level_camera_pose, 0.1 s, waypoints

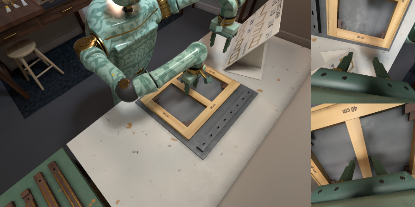R 122 636 515, 0 100 0, -71 0 -70, 50. L 261 535 682, -1 100 0, -70 -1 71, 60. Base. Camera 688, -6 82 57, 100 7 0
R530659379500600500429500430050 L565634421499600500430499571060 B500500500

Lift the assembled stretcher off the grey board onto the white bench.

R530662379500600500430500429051 L565634420499600500430499571060
